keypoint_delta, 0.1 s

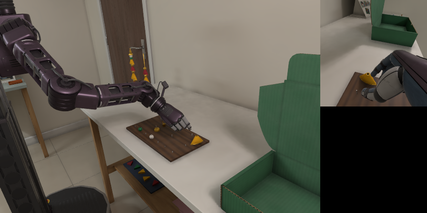R 60 384 738, 50 82 29, 49 0 -87, 16, tips 13 19 105, 12 60 105, 5 37 62, -8 34 55, -18 33 50. Base. Camera 458, -3 38 93, 100 9 0

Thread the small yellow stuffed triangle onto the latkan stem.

R506510478513500483502499488t500500500i500500500m500500500r500500500l500500500 B500500500
